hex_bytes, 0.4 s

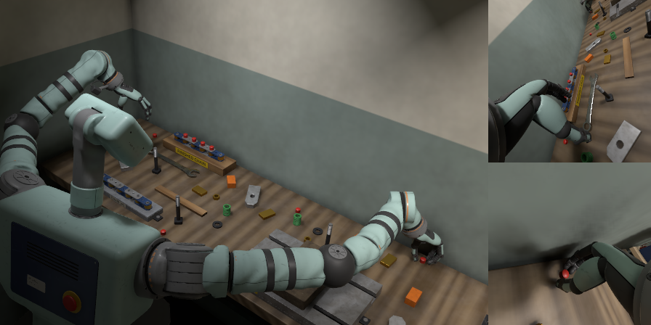R 517 928 986, 0 100 0, 100 0 -5, 20, tips 13 23 105, 18 55 105, 3 56 105. L -316 768 1418, 0 100 0, -99 0 -12, 69, tips 12 1 104, 18 -81 105, 3 -80 105. Base. Camera 942, 2 55 84, 100 -4 0

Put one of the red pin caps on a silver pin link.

800800800800800800FFF80183E8038007CC8018007AB801800800800800800800224800800800800800800800800800800800800
